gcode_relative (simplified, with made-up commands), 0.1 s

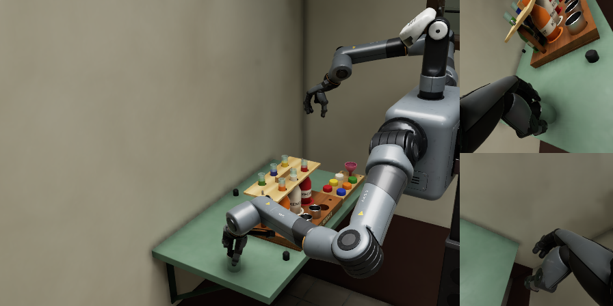R 569 -347 266, 0 0 -100, 97 -23 0, 50, tips 16 13 124, 27 80 125, 6 80 124, -13 40 66. L 472 364 51, 17 13 -98, -63 78 0, 39, tips 17 -18 124, 26 -74 125, 6 -74 125, -13 -40 66. Base. Camera -300 1356 960, 56 -72 -41, -81 -59 -5

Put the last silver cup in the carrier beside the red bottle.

T1 G91 G1 X0.0 Y0.0 Z0.0 A0.0 B0.0 C0.0 S50.2
T2 G91 G1 X0.0 Y0.0 Z0.0 A0.0 B0.0 C0.0 S22.1
T2 M100 (thumb) 0.5 -2.7 -0.4
T2 M100 (index) -0.2 -1.8 0.1
